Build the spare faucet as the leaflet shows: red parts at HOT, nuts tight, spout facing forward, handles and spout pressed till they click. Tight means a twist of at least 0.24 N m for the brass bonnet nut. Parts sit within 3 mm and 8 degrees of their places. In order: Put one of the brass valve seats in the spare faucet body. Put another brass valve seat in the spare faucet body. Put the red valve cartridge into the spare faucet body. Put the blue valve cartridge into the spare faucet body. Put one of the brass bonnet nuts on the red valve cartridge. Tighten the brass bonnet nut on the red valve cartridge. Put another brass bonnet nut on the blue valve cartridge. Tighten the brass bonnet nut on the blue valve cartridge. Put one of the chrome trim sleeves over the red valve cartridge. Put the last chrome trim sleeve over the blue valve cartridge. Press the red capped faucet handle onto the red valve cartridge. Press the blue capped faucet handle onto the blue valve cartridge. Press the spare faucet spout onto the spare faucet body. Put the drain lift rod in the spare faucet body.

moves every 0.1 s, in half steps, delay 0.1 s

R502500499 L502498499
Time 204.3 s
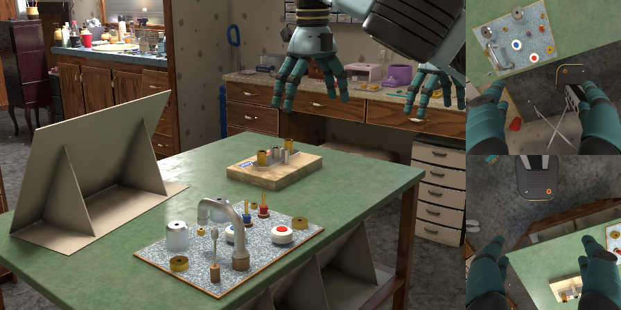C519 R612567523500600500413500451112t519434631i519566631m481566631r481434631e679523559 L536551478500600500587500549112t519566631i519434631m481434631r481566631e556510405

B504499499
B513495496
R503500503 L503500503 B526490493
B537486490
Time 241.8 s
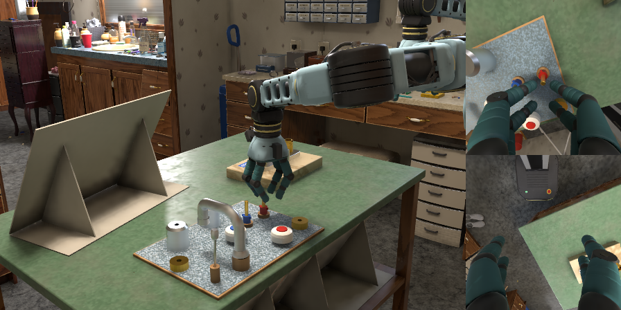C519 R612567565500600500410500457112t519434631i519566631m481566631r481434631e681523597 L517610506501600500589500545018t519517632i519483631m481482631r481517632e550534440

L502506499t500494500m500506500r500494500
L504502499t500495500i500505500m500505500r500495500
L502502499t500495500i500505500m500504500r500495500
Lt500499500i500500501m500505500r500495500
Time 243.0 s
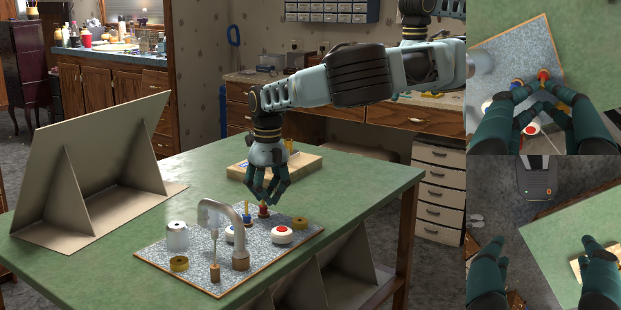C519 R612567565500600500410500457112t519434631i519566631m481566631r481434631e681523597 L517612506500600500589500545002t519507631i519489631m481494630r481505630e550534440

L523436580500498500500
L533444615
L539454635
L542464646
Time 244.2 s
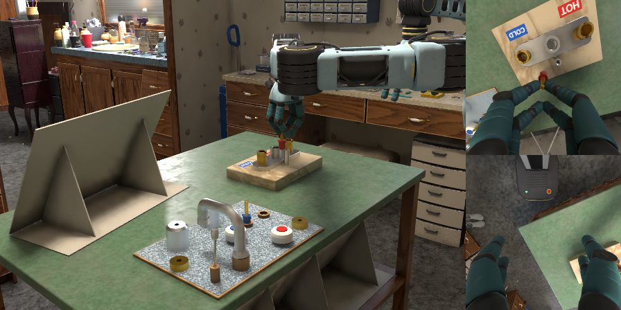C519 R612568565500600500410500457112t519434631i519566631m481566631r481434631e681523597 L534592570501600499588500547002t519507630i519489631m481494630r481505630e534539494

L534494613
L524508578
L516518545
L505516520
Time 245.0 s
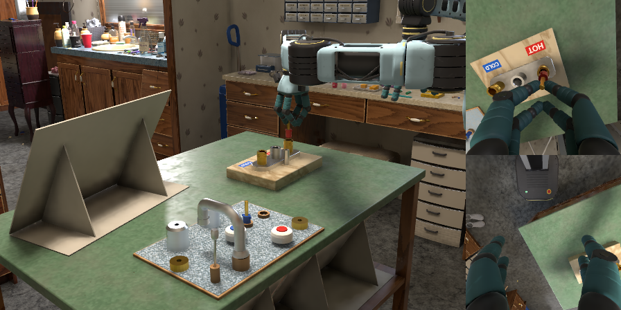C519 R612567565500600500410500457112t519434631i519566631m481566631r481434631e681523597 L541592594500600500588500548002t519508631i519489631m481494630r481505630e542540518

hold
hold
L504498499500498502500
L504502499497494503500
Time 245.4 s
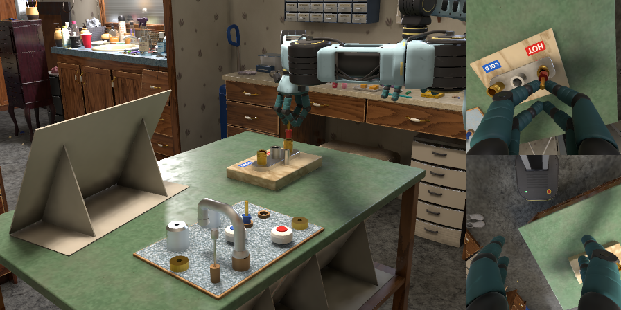C519 R612567565500600500410500457112t519434631i519566631m481566631r481434631e681523597 L541593594500600500588500548003t519508631i519489631m481493630r481505630e542540518

L506506501495490505500
L506510501
L504512501
L502512499
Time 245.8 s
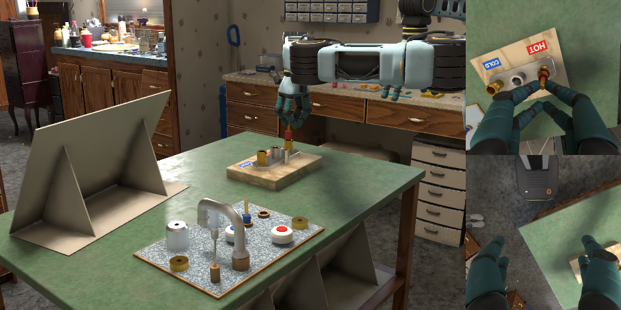C519 R612567565500600500410500457112t519434631i519566631m481566631r481434631e681523597 L541594595498600498585503552003t519508631i519489631m481493630r481505630e543540519

L502512499
L502512499
L502512499
L502512499
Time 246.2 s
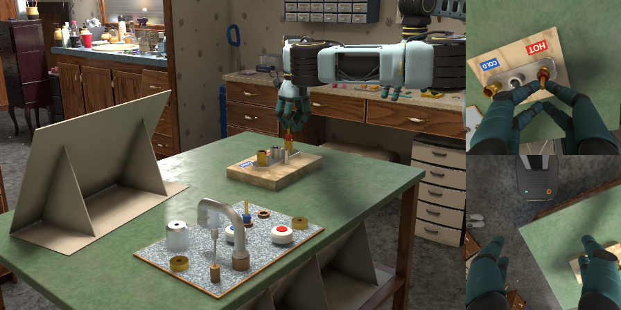C519 R612567565500600500410500457112t519434631i519566631m481566631r481434631e681523597 L541597595498600497585503552003t519508631i519489631m481493630r481505630e543541519

L502512499
L502512499
L504512499
L504508499
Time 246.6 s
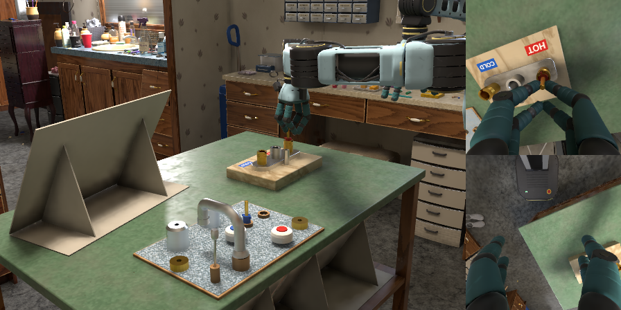C519 R612567565500600500410500457112t519434631i519566631m481566631r481434631e681523597 L541599595498600497585503552003t519508631i519489631m481493630r481505630e543542519

hold
hold
hold
Lt500496499i500508497m500505498r500495498
L502500499t500499499i500503499m500502499r500498499
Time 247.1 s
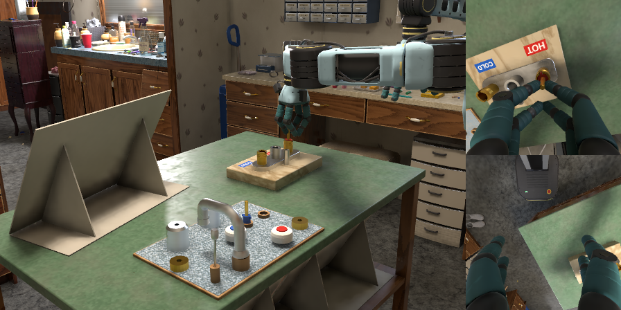C519 R612567565500600500410500457112t519434631i519566631m481566631r481434631e681523597 L541600595498600498585503552003t519508631i519489631m481493630r481505630e543542519

Lt500501500i500499500m500499500r500501500
L502498499t500503500i500497500m500497500r500503500
Lt500505500i500495500m500495500r500505500
Lt500507500i500493500m500493500r500509500
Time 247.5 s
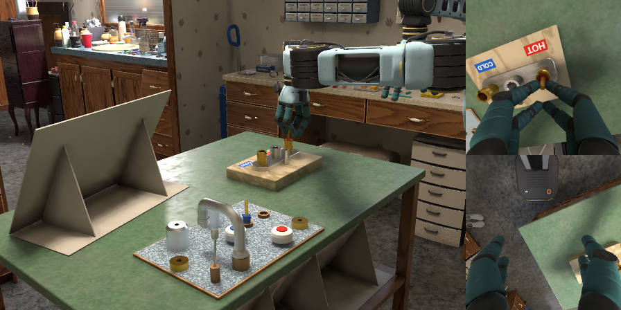C519 R612567565500600500410500457112t519434631i519566631m481566631r481434631e681523597 L541600595498600498585503552007t519510631i519487631m481492630r481507631e543542519

Lt500505500i500497500m500494501
Lm500495501
hold
L503494497
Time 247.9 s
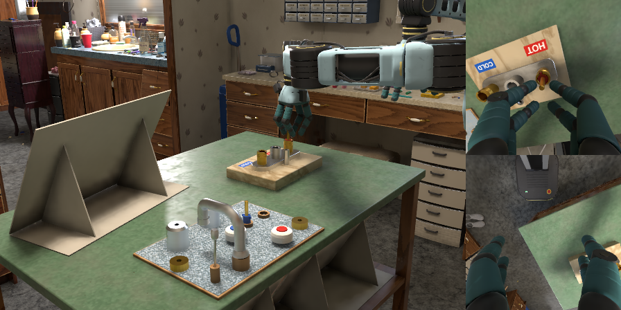C519 R612567565500600500410500457112t519434631i519566631m481566631r481434631e681523597 L541600595498600498585503552018t519517631i519483631m481485631r481515631e543542519

L501474494m500499500
L499452485
L488446456
L475456420500498500500r500501501
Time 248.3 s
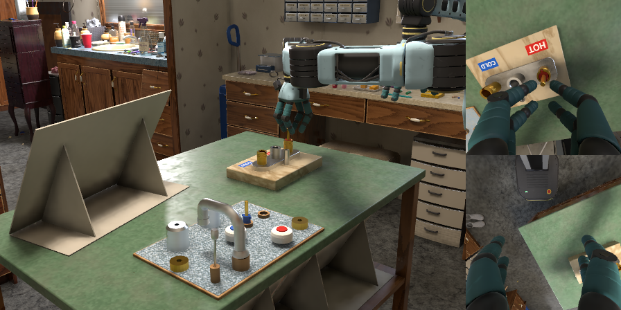C519 R612568565500600500410500457112t519434631i519566631m481566631r481434631e681523597 L541595593498600498585503552018t519517631i519483631m481484631r481516631e541540516

L463478384
L456496361r500501500
L455510351500498498500
L455516349
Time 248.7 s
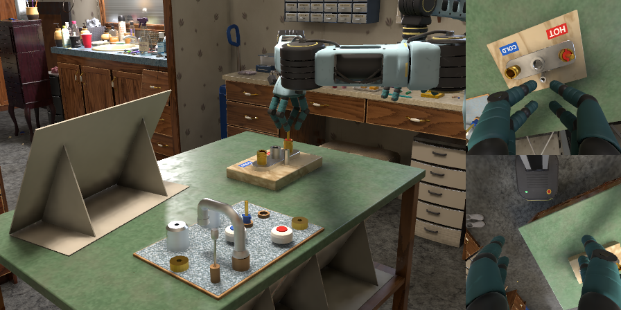C519 R612567565500600500410500457112t519434631i519566631m481566631r481434631e681523597 L535591577498600499585503553018t519517631i519483631m481483631r481517631e535539501

L455516349499498498500
L453516350
L453518350499498498500
L453518348
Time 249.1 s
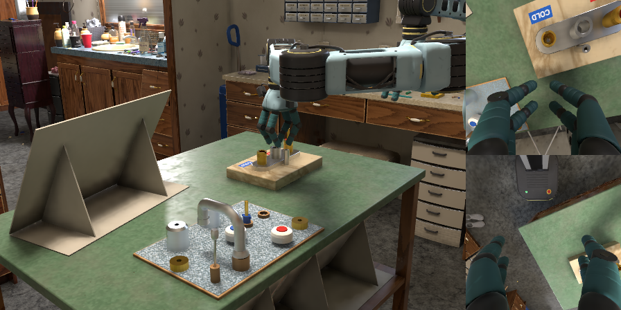C519 R612567565500600500410500457112t519434631i519566631m481566631r481434631e681523597 L526594551498600500584502554018t519517631i519483631m481483631r481517631e534539475

L453518348499496498500
L453516348
L453516350e559488395
L454518353500498500500e562494408
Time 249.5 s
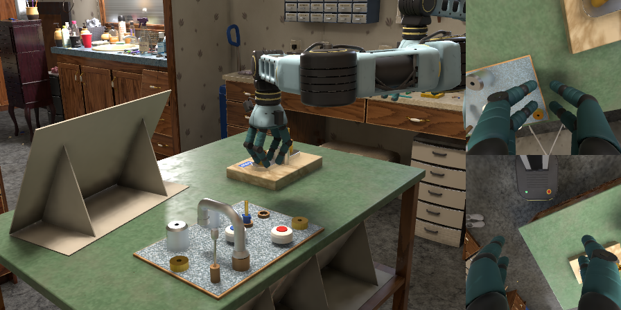C519 R612567565500600500410500457112t519434631i519566631m481566631r481434631e681523597 L518598524499600500583501555018t519517631i519483631m481483631r481517631e542536452

L460524369
L468530389
L478534422
L488530456
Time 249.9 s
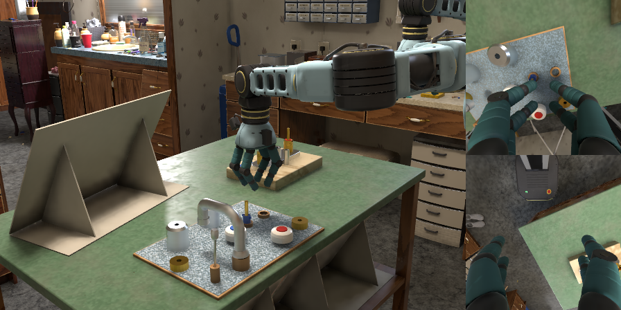C519 R612567565500600500410500457112t519434631i519566631m481566631r481434631e681523597 L510602501500600501583500556018t519517631i519483631m481483631r481517631e552535437

L497520481
L500510492
hold
hold
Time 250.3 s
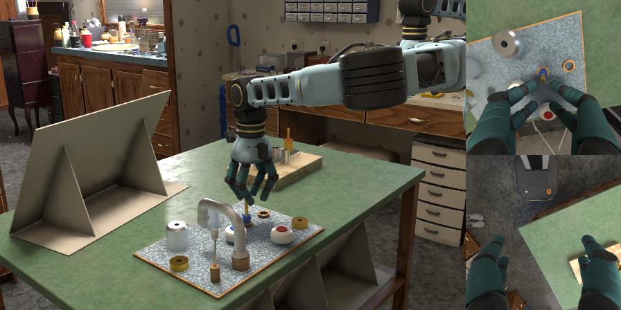C519 R612568565500600500410500457112t519434631i519566631m481566631r481434631e681523597 L508606495500600500583500556018t519517631i519483631m481483631r481517631e554534435

hold
hold
L502512500
L502526500
L502530500
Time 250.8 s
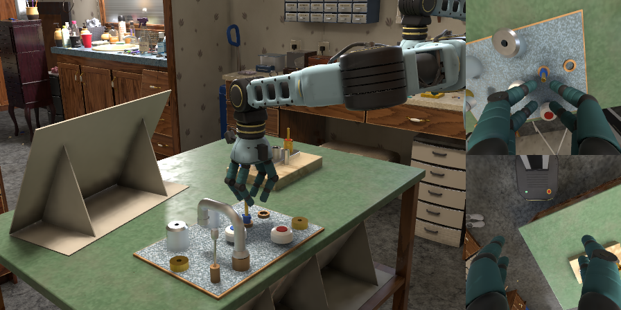C519 R612567565500600500410500457112t519434631i519566631m481566631r481434631e681523597 L508608495499600500583501556018t519517631i519483631m481483631r481517631e554534436

L502524500t500495500i500506500m500505500r500496500
L502514500
L502508499500498500500t500495500i500506500m500505500r500496500
Lt500495500i500506500m500506500r500495500
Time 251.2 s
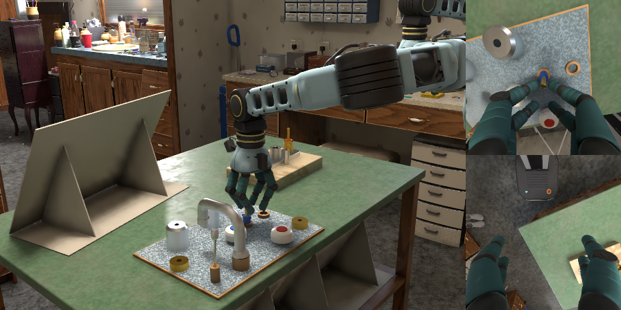C519 R612567565500600500410500457112t519434631i519566631m481566631r481434631e681523597 L508612495499600500583501556010t519513631i519487631m481486631r481515631e553534437

L502502499t500495500i500506500m500505500
Lt500499500i500501500m500506500r500495501
Lt500500499m500505500r500495500
Lr500495500
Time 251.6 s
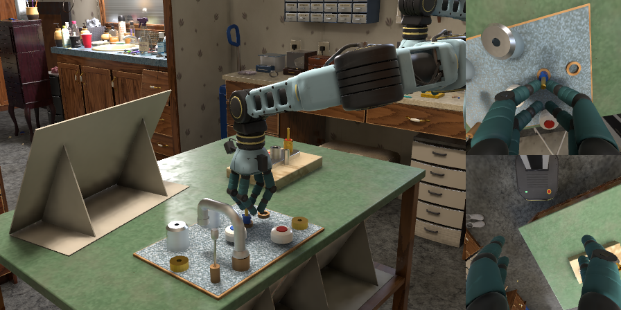C519 R612567565500600500410500457112t519434631i519566631m481566631r481434631e681523597 L508612495500600500582501557005t519510632i519490632m481492631r481510631e553534437

Lt500495498i500507497m500504498r500496498
Lt500491497i500514494m500511494r500490495
L504496499t500487495i500521490m500517490r500483491
L504480501t500487494i500522489m500518489r500482490
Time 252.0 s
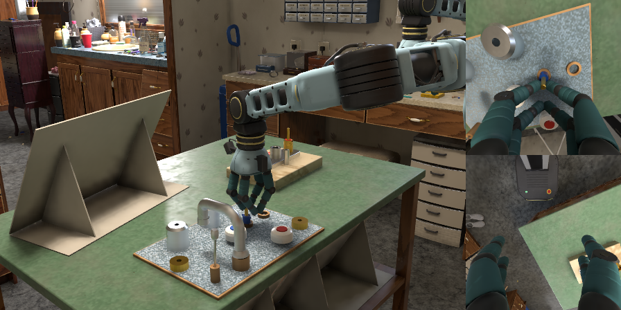C519 R612567565500600500410500457112t519434631i519566631m481566631r481434631e681523597 L508613495500600500582500557003t519509631i519490632m481495631r481507631e553534437

L504460509t500487494m500517490
L508440541
L516432578
L521438614
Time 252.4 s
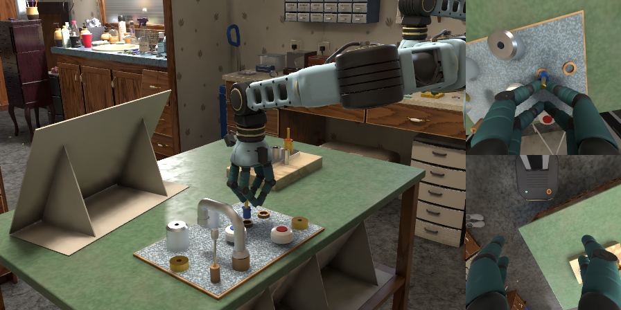C519 R612567565500600500410500457112t519434631i519566631m481566631r481434631e681523597 L508607497500600500582500557002t519509631i519491631m481496630r481507631e553534437

L527450634500498500500
L528460645
L529466649
L529466649502498500500
